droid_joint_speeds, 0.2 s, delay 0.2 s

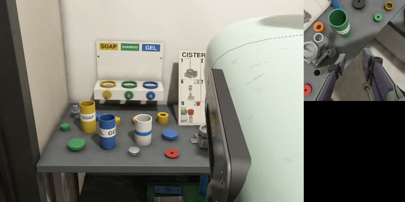R joints 70 109 -58 140 103 -101 -69, 566 -12 153, 36 -20 -91, -59 -81 -6, 36. Torso joints 575. Camera -146 216 518, 90 11 -41, 14 -99 4

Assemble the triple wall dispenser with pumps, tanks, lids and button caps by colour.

[0.00, -0.22, -0.04, 0.11, -0.30, 0.16, -0.68, 0.70, 0.001]
